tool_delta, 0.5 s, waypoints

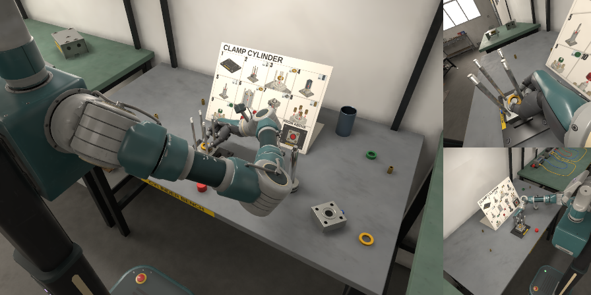R -87 705 799, -75 59 -29, -36 0 93, 9, tips 15 29 124, 15 62 125, 6 45 64, -10 43 57, -22 41 51. Base. Camera 771, -4 67 74, 100 6 0

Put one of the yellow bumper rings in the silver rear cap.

R500500500500500500508t500494501i500508500m500500507r500498504l501497507 B500500500
